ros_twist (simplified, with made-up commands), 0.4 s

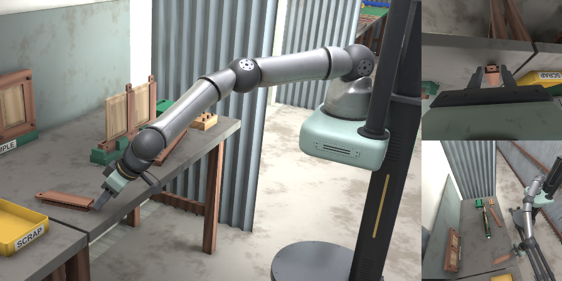R 524 633 34, 56 12 -82, -21 98 0, 42. Base. Camera -182 1504 690, 39 -83 -39, -89 -44 6

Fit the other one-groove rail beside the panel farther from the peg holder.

twist: {linear: {x: 0.023, y: 0.004, z: -0.034}, angular: {x: 0.00, y: 0.00, z: 0.00}}
gripper: {position: 0.042}
cmd_vel: {linear: {x: 0.000, y: 0.000}, angular: {z: 0.000}}
